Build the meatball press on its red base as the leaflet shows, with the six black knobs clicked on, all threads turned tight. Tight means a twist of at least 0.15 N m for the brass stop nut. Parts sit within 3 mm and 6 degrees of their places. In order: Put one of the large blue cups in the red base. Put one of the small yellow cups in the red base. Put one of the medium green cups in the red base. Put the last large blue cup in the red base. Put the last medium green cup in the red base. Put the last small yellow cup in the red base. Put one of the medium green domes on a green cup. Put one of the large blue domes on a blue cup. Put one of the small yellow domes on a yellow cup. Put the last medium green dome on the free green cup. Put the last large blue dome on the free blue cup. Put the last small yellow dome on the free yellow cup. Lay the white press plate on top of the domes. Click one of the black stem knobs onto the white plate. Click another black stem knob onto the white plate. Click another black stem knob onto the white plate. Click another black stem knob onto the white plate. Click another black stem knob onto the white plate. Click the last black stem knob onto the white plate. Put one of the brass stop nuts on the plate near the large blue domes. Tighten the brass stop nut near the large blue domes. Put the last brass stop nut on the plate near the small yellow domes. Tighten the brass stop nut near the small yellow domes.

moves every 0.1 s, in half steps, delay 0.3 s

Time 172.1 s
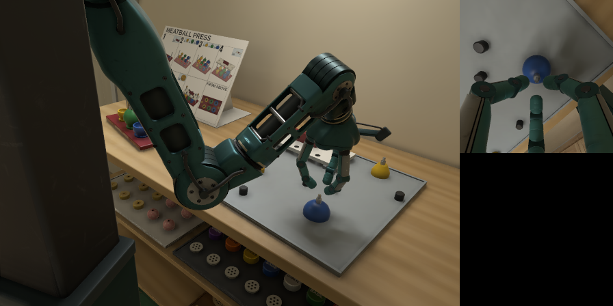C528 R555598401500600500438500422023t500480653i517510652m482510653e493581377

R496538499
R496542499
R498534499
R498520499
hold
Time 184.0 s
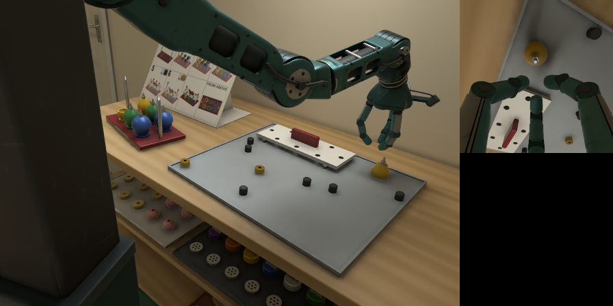C528 R603596445499600500421499438024t500480653i518510653m482510653e531542405

R500500503
hold
hold
R499518502
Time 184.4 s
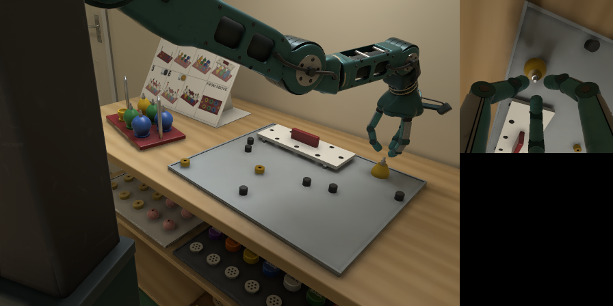C528 R606598444500600500419500442024t500480653i518510653m482510653e533539405

R497538503
R497542503
R500534503
R502520501
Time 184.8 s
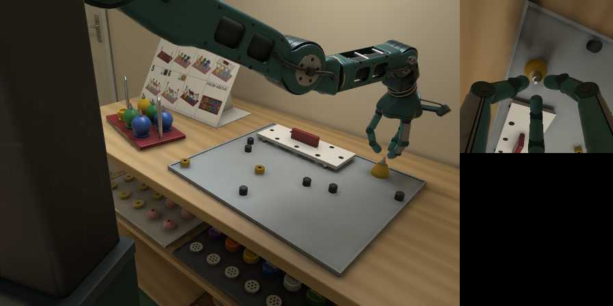C528 R606602444500600500419500442024t500480653i518510653m482510653e533539405

hold
hold
Rt500503500i497498500m503498500
Rt500505500i495497500m505497500
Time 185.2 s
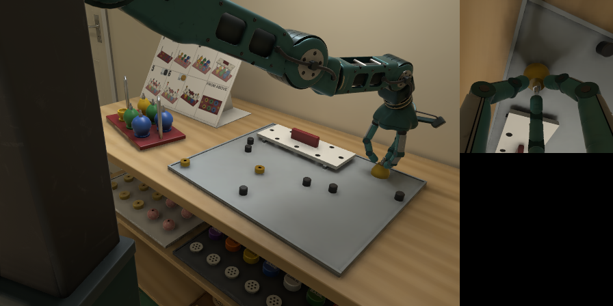C528 R606606445500600500419500442024t500480653i518510653m482510653e533536406

Rt500505500i494497500m505497500
Rt500505500i494497499m505497499
Rt500505500i494497499m505497499
Rt500505500i495497500m505497500
Rt500502499i496498498m503498498
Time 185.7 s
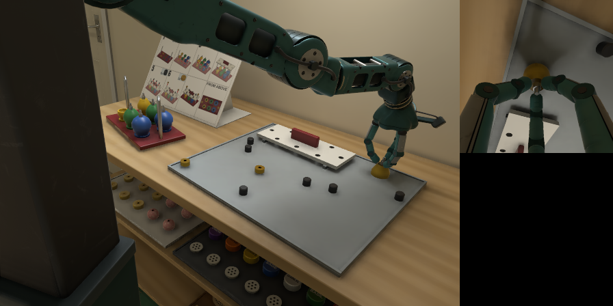C528 R606606445500600500419500442013t500485653i513507653m487508653e533537406

Rt500508495i489494493m510494493
Rt500513492i482490487m517490488
Ri484491489m516491490
Rt500509495i487493492m512493493
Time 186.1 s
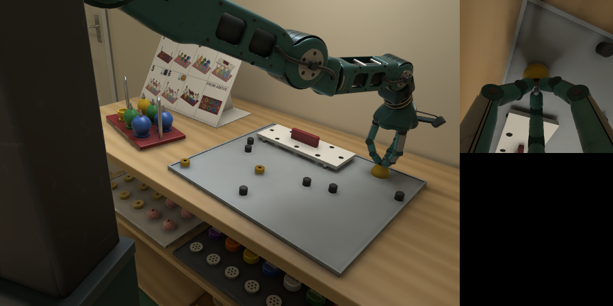C528 R606606445500600500419500442008t500487653i511506653m489507653e533537406

hold
hold
R500478500
R496454502500498500500
